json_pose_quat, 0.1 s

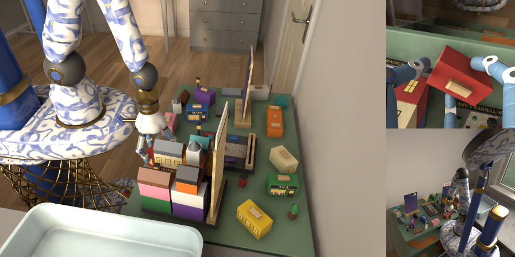R 319 -100 50, 3 -11 -99, 48 87 -8, 62, tips 0 -39 147, 34 20 147, -34 19 147. Base. Camera 490 -687 649, -7 76 -65, 100 7 -1
{"arm": {"position": [0.319, -0.100, 0.050], "rotation": [0.030, 0.249, 0.967, -0.051], "gripper": 0.062, "thumb": [0.000, -0.039, 0.147], "index": [0.034, 0.020, 0.147], "middle": [-0.034, 0.019, 0.147]}, "base": [0.000, 0.000, 0.000]}

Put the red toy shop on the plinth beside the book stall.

{"arm": {"position": [0.319, -0.099, 0.048], "rotation": [0.031, 0.249, 0.967, -0.050], "middle": [-0.034, 0.020, 0.147]}}
